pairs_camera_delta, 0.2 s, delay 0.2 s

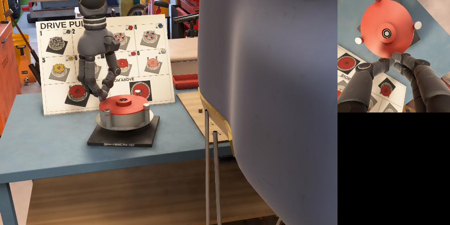R -188 -63 1141, 3 91 42, -71 32 -63, 0, tips 0 -8 174, 15 5 176, -15 10 178. Camera 534, -2 -91 -42

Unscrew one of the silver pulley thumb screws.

position x=+2 y=-1 z=+4 rotation rx=-1.5 ry=-45.2 rz=-20.8 thumb thumb_x=+0 thumb_y=+8 thumb_z=-4 index index_x=+0 index_y=-5 index_z=-2 middle middle_x=+0 middle_y=-9 middle_z=-4
